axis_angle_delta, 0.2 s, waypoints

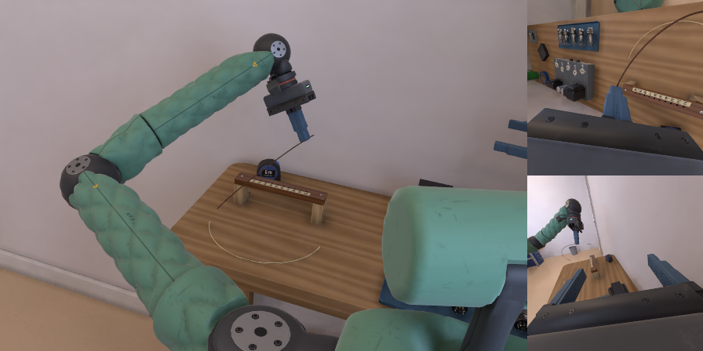R 843 -73 312, 27 96 -7, 96 -26 12, 110. L 729 373 258, -14 -51 -85, 11 84 -52, 0. Camera -387 105 780, 83 27 -49, 34 -94 7

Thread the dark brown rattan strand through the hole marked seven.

right position: 0.0 0.0 0.0; rotation: 0.74 -0.67 -0.07 0.1
left position: 1.3 0.7 -0.1; rotation: -0.48 0.36 0.80 9.4
